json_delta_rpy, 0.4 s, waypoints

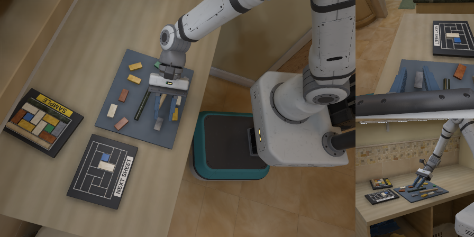R 528 86 84, 8 78 -63, 100 -9 1, 33. Camera 592 313 733, -16 -32 -94, -99 1 16

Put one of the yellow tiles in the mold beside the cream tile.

{"arm": {"position": {"x": -42.5, "y": -38.5, "z": -26.2}, "rotation": {"roll": -0.2, "pitch": 0.2, "yaw": 3.1}}}
